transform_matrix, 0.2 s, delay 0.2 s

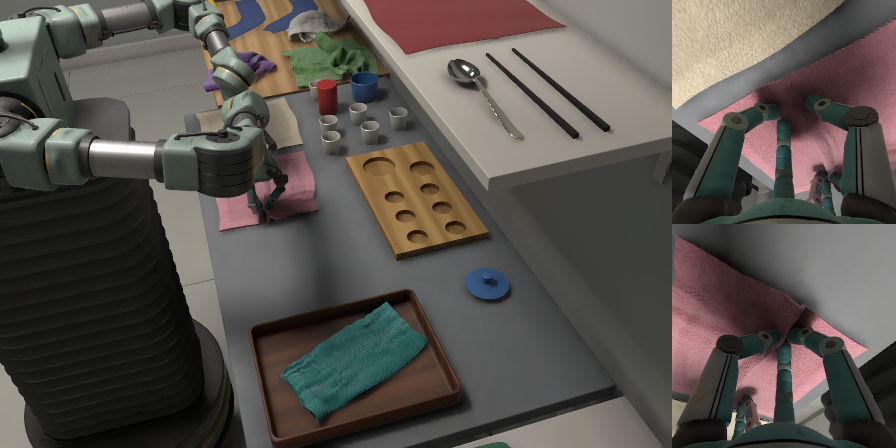R 453 -71 17, 0 0 -100, -100 -1 0, 8, tips 0 -13 145, 10 6 147, -10 6 147. L 452 92 17, 1 0 -100, 100 1 1, 24, tips 0 36 147, 11 -6 147, -10 -6 147. Base. Camera 389 -1199 899, 15 75 -65, 97 -25 -6
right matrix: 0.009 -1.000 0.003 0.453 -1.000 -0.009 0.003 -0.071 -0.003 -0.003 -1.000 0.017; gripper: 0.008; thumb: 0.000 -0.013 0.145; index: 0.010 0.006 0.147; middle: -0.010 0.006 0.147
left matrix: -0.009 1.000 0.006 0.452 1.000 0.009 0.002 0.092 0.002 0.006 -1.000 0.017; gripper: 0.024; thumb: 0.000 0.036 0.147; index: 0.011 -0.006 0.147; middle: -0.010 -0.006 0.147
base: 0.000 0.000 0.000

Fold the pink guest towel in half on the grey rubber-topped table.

right matrix: 0.009 -1.000 -0.002 0.452 -1.000 -0.009 0.002 -0.072 -0.002 0.002 -1.000 0.014; gripper: 0.003; thumb: 0.000 0.007 0.136; middle: -0.010 0.005 0.147
left matrix: -0.009 1.000 0.003 0.452 1.000 0.009 0.001 0.092 0.001 0.003 -1.000 0.015; gripper: 0.023; thumb: 0.000 0.034 0.147; index: 0.010 -0.006 0.147; middle: -0.011 -0.006 0.147
